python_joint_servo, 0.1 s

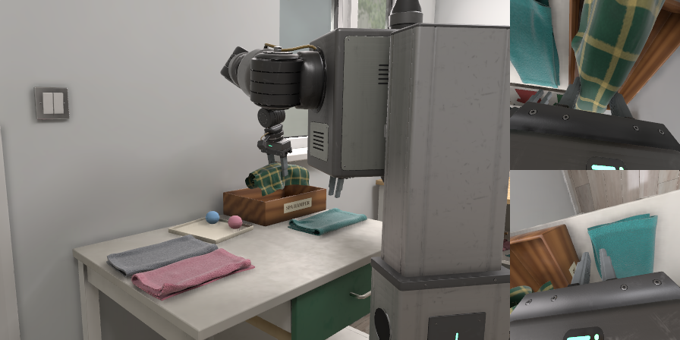R joints 45 -12 -9 63 5 -100 -114, 678 -87 87, 14 10 -99, -82 -55 -17, 18. L joints 100 6 -124 57 -50 22 93, 709 113 169, 20 -18 -96, 83 56 7, 48. Torso joints 751. Base. Camera -784 442 410, 98 -16 -15, -16 -99 0
right.servo_j([0.791, -0.215, -0.150, 1.097, 0.085, -1.748, -1.991])
right.gripper.move(0.018)
left.servo_j([1.749, 0.113, -2.171, 1.002, -0.875, 0.385, 1.630])
left.gripper.move(0.048)
torso.move(0.751)
base.move(0.000, 0.000, 0.000)

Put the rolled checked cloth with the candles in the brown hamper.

right.servo_j([0.790, -0.215, -0.150, 1.098, 0.085, -1.749, -1.991])
left.servo_j([1.709, 0.058, -2.215, 0.836, -0.860, 0.458, 1.572])
left.gripper.move(0.043)
